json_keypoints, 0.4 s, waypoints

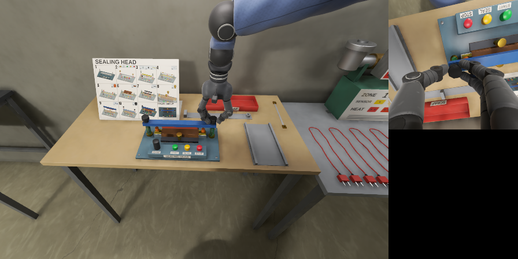R 670 -131 123, 0 0 -100, 35 94 0, 23, tips 0 -21 176, 15 22 177, -15 26 177. Base. Head -4 43. Camera 139 -12 574, 72 -5 -69, -7 -100 0
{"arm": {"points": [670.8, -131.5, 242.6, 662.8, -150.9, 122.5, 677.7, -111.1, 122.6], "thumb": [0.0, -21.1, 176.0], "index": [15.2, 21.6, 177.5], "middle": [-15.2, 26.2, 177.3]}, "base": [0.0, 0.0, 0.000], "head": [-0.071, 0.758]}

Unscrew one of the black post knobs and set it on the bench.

{"arm": {"points": [673.3, -129.9, 243.0, 679.0, -142.2, 122.9, 667.1, -117.1, 123.0], "thumb": [0.0, -9.2, 171.7], "index": [15.2, 15.0, 175.3], "middle": [-15.2, 18.4, 175.0]}, "base": [0.0, 0.1, 0.000]}
